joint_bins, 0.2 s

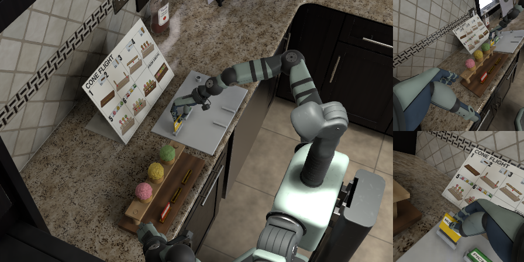R joints 116 53 53 97 22 -4 -43, 597 -197 83, 6 44 -90, 98 15 14, 0, tips 13 33 104, 17 45 106, 3 43 104, -10 40 102. L joints 167 82 56 107 84 -36 -64, 382 331 258, -14 -39 -91, -94 33 0, 81, tips 13 10 103, 18 -89 104, 3 -90 105, -11 -90 102. Torso joints 738. Base. Camera 64 819 1506, 25 -56 -79, -90 -43 2

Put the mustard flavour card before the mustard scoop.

145 125 132 138 143 128 142 0 128 128 128 128 128 128 128 128 128 128 128 128 128 128 128 128 128 128 128 255 128 128 128 128 128 128 128 128 128 128 128 128 128 128 128 128
